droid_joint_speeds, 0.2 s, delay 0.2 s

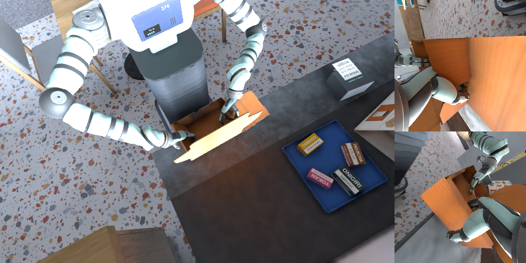R joints 93 58 -113 99 -46 21 95, 483 -131 812, 18 3 -98, -4 100 2, 57, tips 13 12 105, 18 83 104, 3 82 105. L joints 31 36 -35 111 59 -73 -45, 493 109 798, 69 11 -72, 12 95 27, 21, tips 13 -28 105, 18 -39 97, 4 -83 103. Torso joints 223. Base. Camera 829 -126 1682, -39 7 -92, 45 88 -12

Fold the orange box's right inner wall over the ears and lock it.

[0.00, 0.00, 0.00, 0.00, 0.00, 0.00, 0.00, 0.53, 0.001, 0.014, 0.000, 0.000, 0.000, 0.000, 0.000, 0.000, 0.000, 0.00, 0.00, 0.00, 0.00, 0.00, 0.00, 0.00, 0.93, 0.000, 0.000, 0.000, 0.000, 0.000, 0.000, 0.000, 0.000, 0.000, 0.000, 0.000, 0.000, 0.00]
